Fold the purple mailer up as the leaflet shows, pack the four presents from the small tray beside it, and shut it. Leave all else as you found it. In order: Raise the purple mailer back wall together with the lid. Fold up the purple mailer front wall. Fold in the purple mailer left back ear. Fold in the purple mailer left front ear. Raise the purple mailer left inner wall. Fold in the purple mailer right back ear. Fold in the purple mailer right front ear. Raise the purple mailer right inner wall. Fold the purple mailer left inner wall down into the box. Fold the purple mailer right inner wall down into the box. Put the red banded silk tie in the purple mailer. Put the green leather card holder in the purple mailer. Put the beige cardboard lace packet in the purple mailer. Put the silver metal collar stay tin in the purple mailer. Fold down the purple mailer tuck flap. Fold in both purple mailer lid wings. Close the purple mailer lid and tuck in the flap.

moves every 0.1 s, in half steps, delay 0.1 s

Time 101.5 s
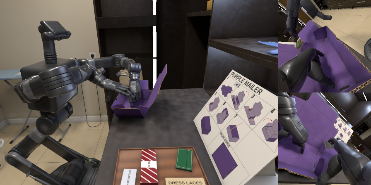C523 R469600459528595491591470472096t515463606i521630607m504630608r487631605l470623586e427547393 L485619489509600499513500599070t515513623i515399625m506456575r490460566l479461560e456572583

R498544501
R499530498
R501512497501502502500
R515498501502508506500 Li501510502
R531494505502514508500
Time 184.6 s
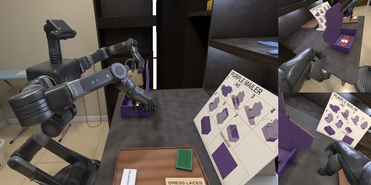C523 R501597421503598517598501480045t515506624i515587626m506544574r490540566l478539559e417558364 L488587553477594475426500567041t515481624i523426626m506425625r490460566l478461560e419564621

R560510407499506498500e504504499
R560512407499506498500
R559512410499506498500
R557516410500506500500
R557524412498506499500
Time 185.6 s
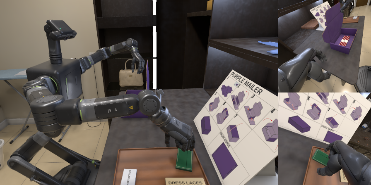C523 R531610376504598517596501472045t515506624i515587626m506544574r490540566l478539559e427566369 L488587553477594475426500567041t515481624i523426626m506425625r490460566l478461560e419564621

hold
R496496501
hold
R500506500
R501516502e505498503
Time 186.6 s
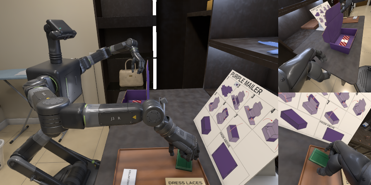C523 R533616373505599516596500471045t515506624i515587626m506544574r490540566l478539559e428568370 L488587553477594475426500567041t515481624i523426626m506425625r490460566l478461560e419564621

hold
hold
Rt500502500i500499500
Rt500504500i500497500
hold
Rt500504500i500496500
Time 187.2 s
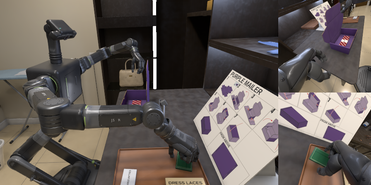C523 R533618374505598517596500471043t515507624i515586626m506544574r490540566l478539559e428568370 L488587553477594475426500567041t515481624i523426626m506425625r490460566l478461560e419564621

Rt500504500i500496500
Rt500504500i500496500
Rt500504500i500496500
Rt500505500i500496500
Ri500495500
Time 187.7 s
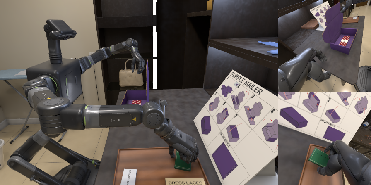C523 R533618374505598517596500471038t515509624i515581626m506544574r490540566l478539559e429568370 L488587553477594475426500567041t515481624i523426626m506425625r490460566l478461560e419564621

Rt500505500i500495500
Ri500498500
Ri500496499
Rt501511499i501489498m500500497r500500498l501500498
Rt501517498i502483497r500500497
Rt501518498m500500497l501500497
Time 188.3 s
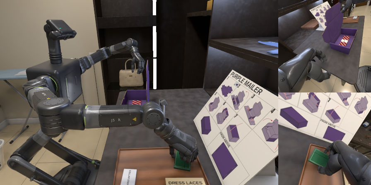C523 R533618374505599516596500471034t515511624i515577625m506544573r490540565l479539558e428568370 L488587553477594475426500567041t515481624i523426626m506425625r490460566l478461560e419564621

Rt501520497i502483497m500500497r500500497
Rm500500497r500500497l501500497
Rt501519498m500500497
Rm500500497r500500497l500500498
Rm500500497l500500498
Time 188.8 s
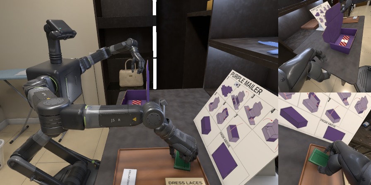C523 R533618374505599517596500471033t515512624i515577625m506544568r490540560l480539555e428568370 L488587553477594475426500567041t515481624i523426626m506425625r490460566l478461560e419564621

R498492499
R498478499m500500497r500501498l500501498
R489454513500498500500
R472430541500496500500
R451422565500494500500i502482497m500501499r499501499l500501499
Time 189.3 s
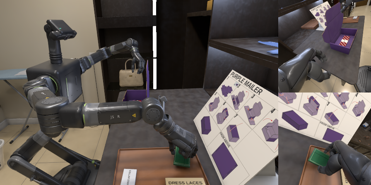C523 R532613375504599516596500472033t515512624i515577625m506544564r490541557l479540552e428567370 L489587553477594475426500567041t515481624i523426626m506425625r490460566l478461560e419564621

R436434577500494500500
R426456580500494500500
R419472584502492499500r500501499l500501499e451484474
R417480584502492499500
R417482584501492502500
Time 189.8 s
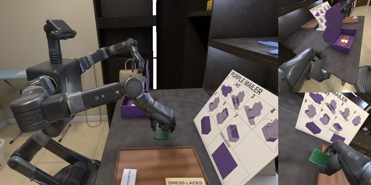C523 R515600395505598517597499477034t515512624i516577625m506545563r490542556l478542551e417561363 L488586553477594475426500567041t515481624i523426626m506425625r490460566l478461560e419564621

R417482583501492502500
R415482585501492502500
R413482585502492501500
R415482585501492502500e487486497
R420482588501492502500e496480501
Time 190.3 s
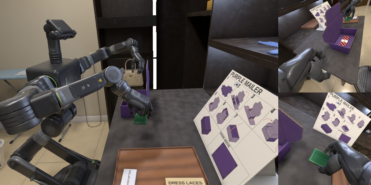C523 R494596416504598517599499483034t515512624i516577625m506545563r490542556l478542551e409560360 L488587553477594475426500567041t515481624i523426626m506425625r490460566l478461560e419564621

R425484593501492502500
R444488600
R471492609501496502500
R498498616501496502500e588462559
R515500618e593462570
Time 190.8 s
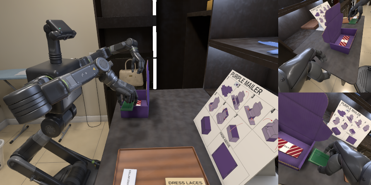C523 R481594441502599517599500488034t515512624i516577625m506545563r490542556l478542551e415554364 L488586553477594475426500567041t515481624i523426626m506425625r490460566l478461560e419564621

R522500614502498499500e590468579
R523502616502498499500e585472587
R523504616500496500500
R522508612
R519526592
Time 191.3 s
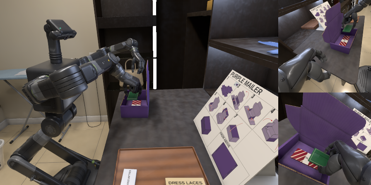C523 R487595471501599517600500491034t515512624i516577625m506545563r490542556l478542551e438546385 L488587553477594475426500567041t515481624i523426626m506425625r490460566l478461560e419564621

R511554555e540522549
R504576522e526532520
R501582502e516538506
R497568497
R497544497
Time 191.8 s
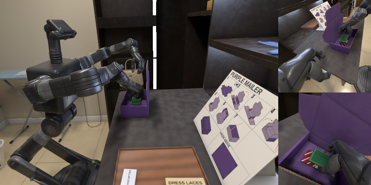C523 R489611481501599517600500491034t515512624i516577625m506545563r490542556l478542551e448551397 L488587553477594475426500567041t515481624i523426626m506425625r490460566l478461560e419564621

R498520501
R498506499
hold
hold
hold
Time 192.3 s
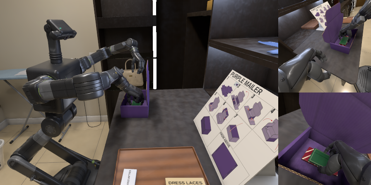C523 R489615481501599517600500491034t515512624i516577625m506545563r490542556l478542551e449555398 L488587553477594475426500567041t515481624i523426626m506425625r490460566l478461560e419564621

Rt502514498i501487498r500501500
Rt500505500i500495500
Rt500499500i500501500r500499500
Ri500501500r500499500
Rt500498500i500502500
Rt500498500i500502500
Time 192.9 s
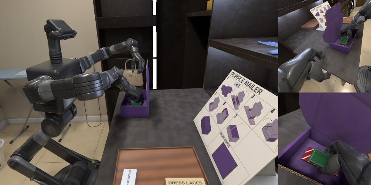C523 R489615481501599517600500491036t515511624i515579626m506545563r490542556l478542551e449555398 L488587553477594475426500567041t515481624i523426626m506425625r490460566l478461560e419564621

Rt500495500i500506500m500500502r500500501l500499501
Rt500496500i500506500m500499506r500499504l501497503
Rt500498500m500500506l500499504
Rm500500506r500499507l500499503
Rt500501500m500500505l501500505
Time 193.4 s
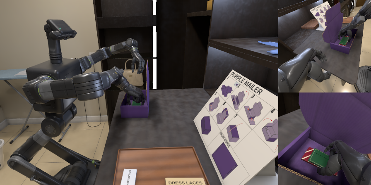C523 R489615481502599517600500491044t515506625i515585626m506544568r490541559l478540553e449555398 L488587553477594475426500567041t515481624i523426626m506425625r490460566l478461560e419564621

Rm500499505r500500504l501499504
R498494499r500500502l501499504
R498472499r500500502l500500502
R497446495
R493418481e477456483 Le500502500
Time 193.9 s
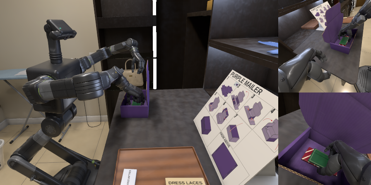C523 R489613481502599517600500491042t515507625i515586626m506543574r490540565l479539559e449554397 L488587553477594475426500567041t515481624i523426626m506425625r490460566l478461560e419564621

R489408466500506500500e469450475
R484420442500518500500e462456465
R479450423500530500500
R479474415499536498500
R481490414499538498500
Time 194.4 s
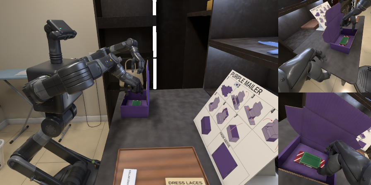C523 R486595471504599517598500479042t515507625i515586626m506543574r490540566l479539559e441544390 L488586553477594475426500567041t515481624i523426626m506425625r490460566l478461560e419564621

R487494412498538501500
R492496409498538501500e462496460
R503500404498538501500
R516502398498538499500
R530506397498536499500
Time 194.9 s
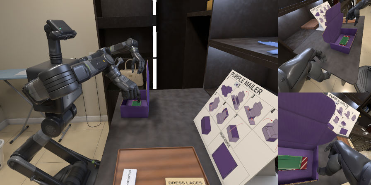C523 R485594448510599514586499449042t515507625i515586626m506543574r490540566l479539559e431544379 L488587553477594475426500567041t515481624i523426626m506425625r490460566l478461560e419564621

R538508396498532501500
R543510397500530500500e474518472
R543508397499532498500e477514477
R543508397498532499500e483510484
R541508398498532499500
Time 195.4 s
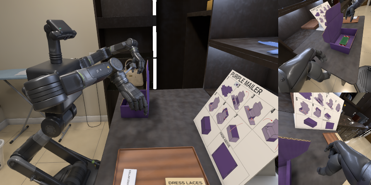C523 R495596422514599510567498426042t515507625i515586626m506543574r490540566l479539559e424549371 L488587553477594475426500567041t515481624i523426626m506425625r490460566l478461560e419564621

R541508400498530499500
R541510400498530499500
R543508399499530498500
R543508399499532498500e507508502
R543508399498532499500e510500508
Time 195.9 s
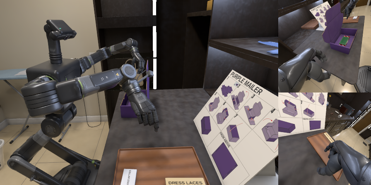C523 R506599396516599505545497411042t515507625i515586626m506543574r490540566l479539559e423553369 L488587553477594475426500567041t515481624i523426626m506425625r490460566l478461560e419564621

R541508400498530499500
R541512400498530499500
R542518402498532499500
R542526404497530497500
R542532408497528497500
